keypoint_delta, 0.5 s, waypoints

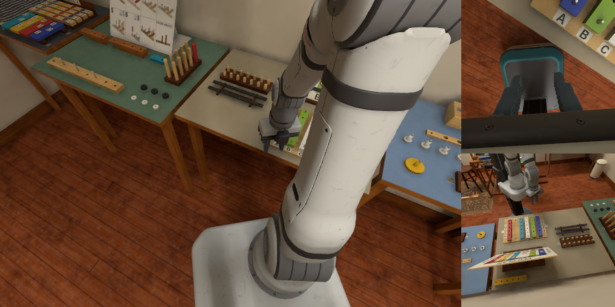R 139 588 416, 0 100 0, 99 0 16, 40. Base. Camera 675, 0 83 55, 100 0 0

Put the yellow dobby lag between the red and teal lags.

R502501501500499500500499499 B554496330
